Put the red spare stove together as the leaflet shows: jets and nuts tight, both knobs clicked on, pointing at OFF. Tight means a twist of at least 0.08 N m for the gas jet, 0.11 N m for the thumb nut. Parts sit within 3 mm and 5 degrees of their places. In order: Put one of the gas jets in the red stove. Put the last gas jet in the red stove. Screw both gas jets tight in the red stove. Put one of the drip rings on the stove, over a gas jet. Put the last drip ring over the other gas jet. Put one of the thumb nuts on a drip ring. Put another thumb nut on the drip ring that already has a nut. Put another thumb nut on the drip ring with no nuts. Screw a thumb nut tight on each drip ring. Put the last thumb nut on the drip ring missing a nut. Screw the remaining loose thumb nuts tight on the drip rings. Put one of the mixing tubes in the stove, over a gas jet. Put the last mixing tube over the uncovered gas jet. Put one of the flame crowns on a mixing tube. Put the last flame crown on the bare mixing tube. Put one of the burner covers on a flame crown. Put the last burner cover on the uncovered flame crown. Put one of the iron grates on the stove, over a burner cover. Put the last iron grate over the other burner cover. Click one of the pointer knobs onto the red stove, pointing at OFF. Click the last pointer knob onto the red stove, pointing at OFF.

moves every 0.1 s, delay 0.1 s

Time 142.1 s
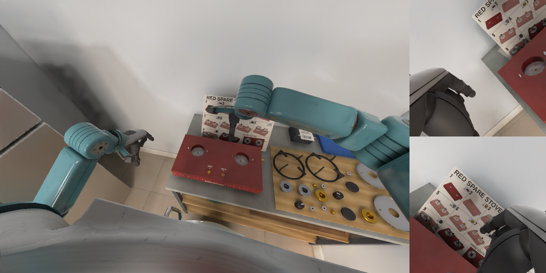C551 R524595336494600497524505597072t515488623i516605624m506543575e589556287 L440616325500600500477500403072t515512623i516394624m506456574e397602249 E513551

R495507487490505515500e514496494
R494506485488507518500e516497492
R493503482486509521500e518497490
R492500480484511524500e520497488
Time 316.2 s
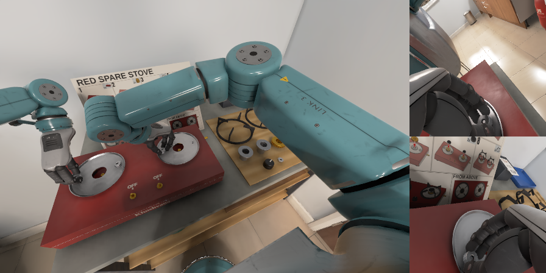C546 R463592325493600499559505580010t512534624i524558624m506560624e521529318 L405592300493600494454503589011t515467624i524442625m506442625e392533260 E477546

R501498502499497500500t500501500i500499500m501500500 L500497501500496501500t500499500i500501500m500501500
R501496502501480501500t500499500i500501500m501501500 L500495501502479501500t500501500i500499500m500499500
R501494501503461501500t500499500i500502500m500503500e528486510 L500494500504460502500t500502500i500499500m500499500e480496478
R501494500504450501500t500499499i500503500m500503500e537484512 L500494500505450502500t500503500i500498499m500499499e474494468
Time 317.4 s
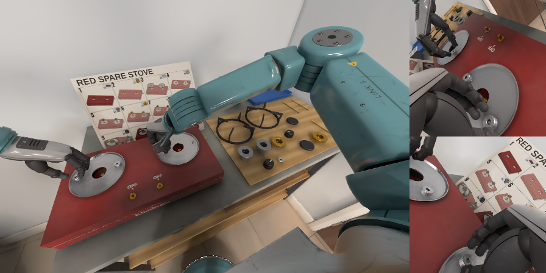C546 R463590324489599498419492558023t514527624i524565625m506565625e558525326 L405590300493600497412493452022t515471624i524435625m506434626e372529224 E477546

R499499502503466502500 L501500500504466500500
R499499503503470502500 L500500499503470500500
R499499502502471502500e504530506 L500500499502471501500
R499500501503468502500e503549508 L501500499502468501500e498502496
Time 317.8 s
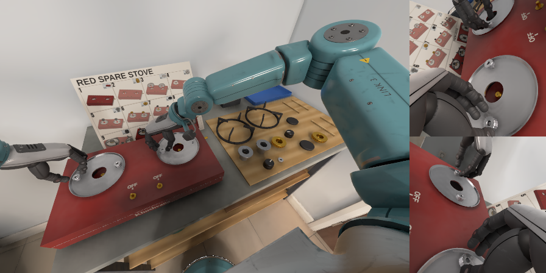C546 R463590325489599497401489510023t515528624i524566625m506566625e561524325 L405590300493600499447495415022t515471624i524435625m506434626e371525215 E477546

R500501501503464502500e495556506 L501500500503464501500e497511499
R501500501503460502500 L499500501504460502500t500501501
R500500500504455501500 L499500501505455502500
R500501500505451502500 L501500501505451502500
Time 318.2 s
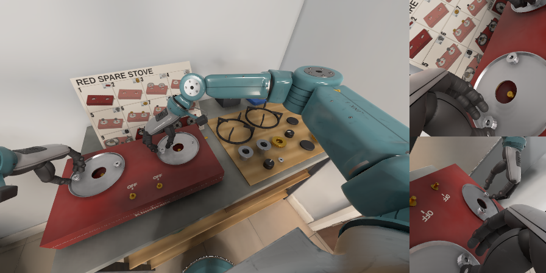C546 R463589325489599495409487460023t515528624i524566625m506566625e560543327 L406589300491600498495498400022t515472624i524435625m506434626e371526215 E477546

R499503500505449502500 L500501501505449502500
R499504500505448502500 L500503501505448502500e517492552
R499505500505447501500e437491485 L500506501505448502500
R499505500505452501500e442488481 L500506500504452503500
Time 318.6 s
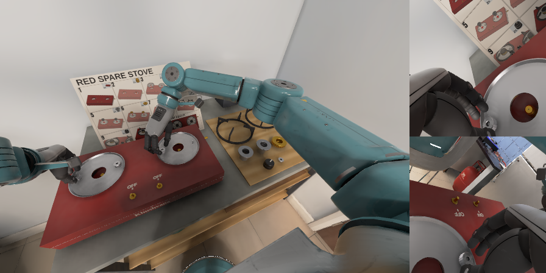C546 R463590325489599493459489410023t515528624i524566625m506566625e540548326 L406590300490599499562505422023t515472625i524435625m506434626e375523231 E477546

R499502500504471500500 L500503500502470502500
R500502500503489499500
L500500500
hold
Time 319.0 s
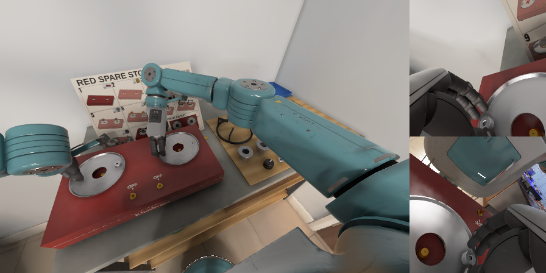C546 R463592325491599492502492400023t515528624i524566625m506566625e524545321 L405592300489599498590509457023t515472625i524435625m506434626e382523244 E477546

hold
hold
hold
L501501500
hold
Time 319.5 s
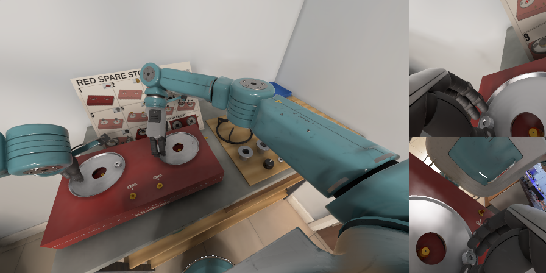C546 R463592325491599493503493400023t515528624i524566625m506566625e524545321 L405592300488599498590509457023t515472625i524435625m506434626e382523244 E477546

L500501499
hold
hold
Rm500499500 Lt501498500m500501500
R501501500t500504500i500496500m500495500 Lt501494500i500505500m500506500
